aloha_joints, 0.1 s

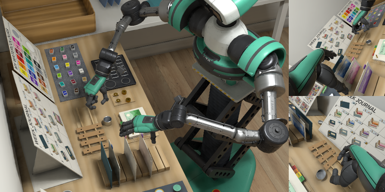R joints 42 64 -45 114 53 -52 44, 524 -213 98, 3 24 -97, 99 10 6, 16, tips 17 24 106, 17 68 108, 6 44 74, -10 40 66, -21 39 59. L joints 70 52 -58 105 84 -54 -9, 539 90 207, 12 -19 -98, -56 80 -22, 96, tips 15 12 123, 21 -106 124, 4 -106 125, -13 -107 122, -28 -104 102. Torso joints 244. Base. Camera 1242 1022 1553, -44 -56 -70, -79 61 1
[1.220, 0.903, -1.015, 1.841, 1.463, -0.946, -0.151, 1.00, 0.015, 0.012, 0.123, 0.021, -0.106, 0.124, 0.004, -0.106, 0.125, -0.013, -0.107, 0.122, -0.028, -0.104, 0.102, 0.734, 1.124, -0.779, 1.990, 0.923, -0.914, 0.767, 0.17, 0.017, 0.024, 0.106, 0.017, 0.068, 0.108, 0.006, 0.044, 0.074, -0.010, 0.040, 0.066, -0.021, 0.039, 0.059, 0.244, 0.000, 0.000, 0.000]

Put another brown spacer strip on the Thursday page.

[1.220, 0.903, -1.015, 1.840, 1.463, -0.946, -0.152, 1.00, 0.015, 0.012, 0.123, 0.021, -0.106, 0.124, 0.004, -0.106, 0.125, -0.013, -0.107, 0.122, -0.028, -0.104, 0.102, 0.800, 1.077, -0.823, 1.834, 1.200, -0.838, 0.242, 0.11, 0.017, 0.029, 0.104, 0.018, 0.061, 0.105, 0.006, 0.044, 0.072, -0.010, 0.041, 0.064, -0.021, 0.040, 0.057, 0.244, 0.000, 0.000, 0.000]
